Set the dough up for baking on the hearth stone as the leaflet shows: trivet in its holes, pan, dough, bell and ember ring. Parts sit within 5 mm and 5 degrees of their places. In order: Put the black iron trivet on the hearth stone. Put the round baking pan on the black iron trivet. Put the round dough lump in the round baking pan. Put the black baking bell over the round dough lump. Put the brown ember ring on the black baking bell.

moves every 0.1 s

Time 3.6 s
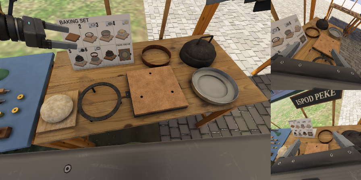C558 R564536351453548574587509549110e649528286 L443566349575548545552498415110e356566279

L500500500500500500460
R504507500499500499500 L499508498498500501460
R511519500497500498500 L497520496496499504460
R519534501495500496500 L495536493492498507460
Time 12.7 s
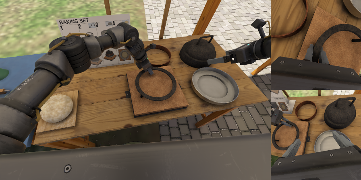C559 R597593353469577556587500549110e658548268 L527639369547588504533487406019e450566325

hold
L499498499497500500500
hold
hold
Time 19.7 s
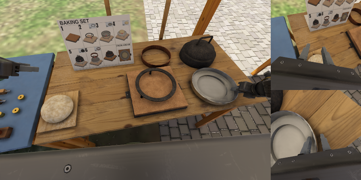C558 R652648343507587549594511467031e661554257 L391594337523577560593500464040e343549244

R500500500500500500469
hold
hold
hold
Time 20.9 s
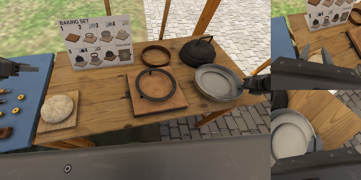C558 R652638342508587548594509468004e661552255 L391594337523577560593500464040e343549244

R499472500
R500480500
R499486500
R499492500
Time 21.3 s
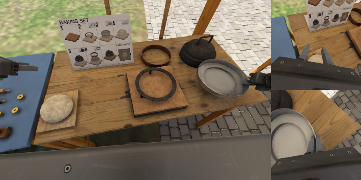C558 R652630342508587548594509467004e661550252 L391593337523577560593500464040e343549244

hold
hold
R499499500501500502500
hold
R500499500501500503500
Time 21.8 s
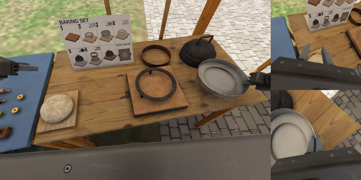C558 R652630342508587548594510467004e661550252 L391593337523577560593500464040e343549244

hold
hold
R499498499
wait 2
R498497499
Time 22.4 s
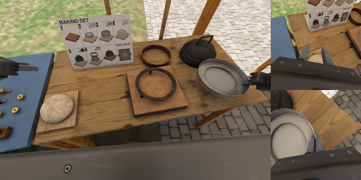C558 R652630342507587548594510467004e662550252 L391593337523577560593500464040e343549244

hold
hold
hold
R487495502502497502500
R473491505502494502500
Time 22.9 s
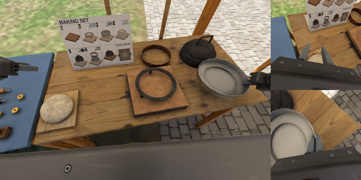C558 R651629342506587549594511468004e661550251 L391593337523577560593500464040e343549244

R457485508501490502500
R448482510501488501500
R442481511501486501500
R442482511501486502500
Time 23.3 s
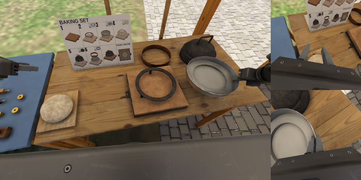C558 R632623346499587550598510484004e661551258 L391593337523577560593500464040e343549244

R442481510500486502500
R441482510500486502500
R441484511501486502500e489497541 Le500499500
R440488511501486502500
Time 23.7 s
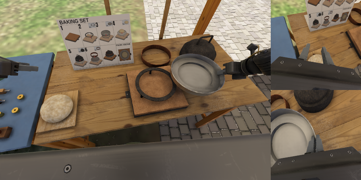C558 R612617349491587549599510500004e657551272 L391593337523577560593500464040e343549245

R441492510501486501500
R440496509500485502500
R440498510500485502500
R440498510500486502500
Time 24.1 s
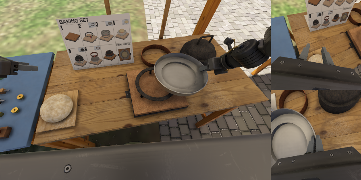C558 R586615354481587546597509523004e650550289 L391593337523577560593500464040e343549244

R441498510500487502500
R444498509500487502500
R453501507500488502500
R464504505500491502500
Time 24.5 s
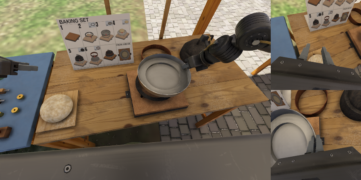C558 R564615358473586543592509539004e639551305 L392593337523577560593500464040e343549244

R479508502500495502500
R490509501
R498506499
hold
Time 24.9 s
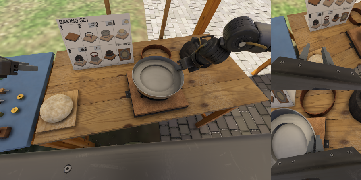C558 R558618359471586542590509543004e635553309 L391593337523577560593500464040e343549244

R500499499499500502500
R499498499498500502500
hold
hold
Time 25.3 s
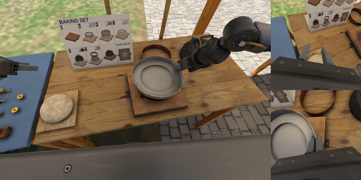C558 R558618359471587541590510543004e635553309 L391593337523577560593500464040e343549244

hold
R500506499499500501500
R500513499
R500518499e498507501
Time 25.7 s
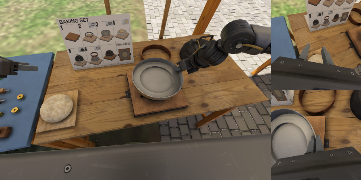C558 R558622359472587540590509543004e635555310 L391592337523577560593500464040e343548244

R500516499499500501500e500506499 Le499499500
R501513499
R500509499
R500508497
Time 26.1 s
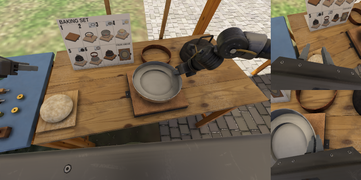C558 R559628359472587540590509543004e635557310 L391593337523577560593500464040e343548245

hold
hold
hold
hold
R500500500500500500520
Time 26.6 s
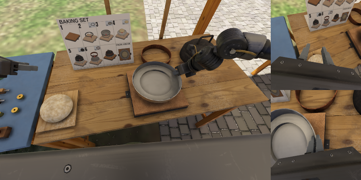C558 R558628358472587540590509543004e635558310 L391593337523577560593500464040e343548244

hold
hold
hold
L500500500
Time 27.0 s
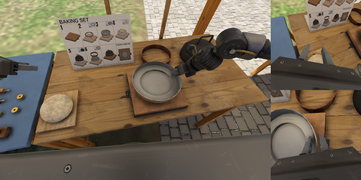C558 R558628359472587540590509543024e634558310 L391593337523577560593500464040e343548244

hold
R502494497 L501501501499498500540
R505483492 L504502502499497499500
R506471487500501500540 L508504504498495499500
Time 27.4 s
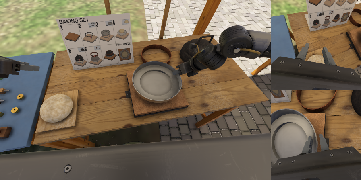C558 R560624357472587540590509543024e636556309 L392593337522577560594499467054e343548246

R505464483499503501540 L511506505496493499500
R499468484498508502540 L513508507495492499500
R494479490496514503540 L514509509494491498500e507504534
R488491495495518503540 L515510510494490498500
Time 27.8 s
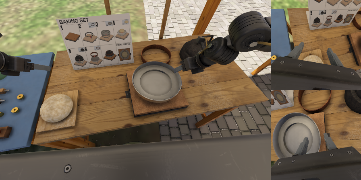C558 R559613352475588541594513530060e636549309 L397596340517581557597495478080e345549256

R483496498495519503527e474475524 L516511510493489498500
R481497498495520504500e470467524 L516511509493489498500
R482497498495520504500e468464522 L516510508494490498500e512493532
R482498497495520504500e466471521 L516510508494490498500e514490529
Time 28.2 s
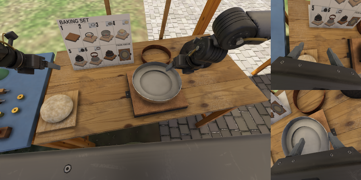C558 R552613351481589541598519503080e625539318 L404601344511585551599491493080e350550269

R481497497495520504500e463472520 L516508509494490498500e515486529
R480498497495520504500e463474518 L516509509494490498500e516487530
R480498498495520504500e463477516 L516510508494490498500e517487529
R480498497495520504500e463476513 L516510508494490498500e518487528
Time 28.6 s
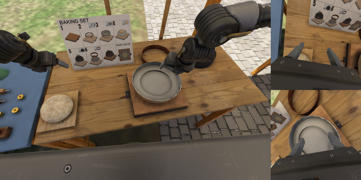C558 R544612350488591539594524475080e611528325 L410605347507589545599488508080e356545281

R481498497495520504500e464479511 L516510508493490498500e519486527
R481498497495519504500e466485510 L517509508493490498500e521486526
R481498497495519504500e468490509 L517509508494490498500e521486525
R481499497495520504500 L517510508494489498500e523486525
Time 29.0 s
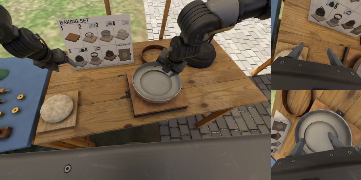C558 R536611348493593536582526449080e597522329 L417609351504593538596487523080e363539291

R480499497495520504500e468487505 L516510508494490498500e522486523
R480499497496520504500e468485503 L516509508494490498500e523487522
R480499497496520504500e470488503 L516509508494490498500e524487521
R480501496495519504500 L517509508494490498500e524488520
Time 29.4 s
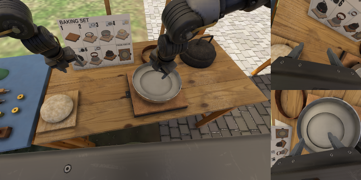C558 R529611347497595532566526429080e585517331 L423613354502595531592486536080e372534300

R480501497495519504500 L517508508494490498500e524491519
R481502497495519504500 L517509508494490498500
R480501497495520504500 L517510508494490498500
R480502497495520504500 L517510508493490498500
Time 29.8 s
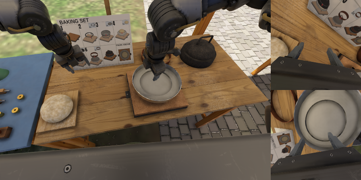C558 R521612346499597526543524413080e576518332 L429616357501597523586488550080e381532308

R480503496495520504500 L517509508493490498500e524502517
R480503496496519504500 L517509508494490498500e524498515
R480503497496519504500e479497500 L517509508494490498500e524498513
R480503497495520504500e478494498 L517509508494489498500e524501513
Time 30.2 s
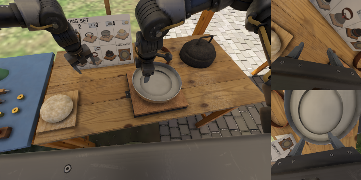C558 R512613345500598519513519403080e568519333 L437621361501599513577491564080e391532314

R479503497495520504500 L517509508494489498500
R479503496495520504500 L517510508494490498500
R480503496495519504500 L517509508494490498500
R480502497496520504500 L517508508494491498500
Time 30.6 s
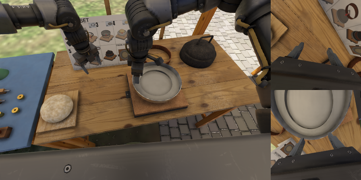C558 R504614343500599512485512402080e561520333 L443624364503600505566495575080e400535319

R479503497496520504500 L516508507495491499500
R479503497496519504500 L513507506496492499500
R479503497495519504500 L511506505496493499500e516504506
R482502497496517504500 L510505504497494498500e515501505
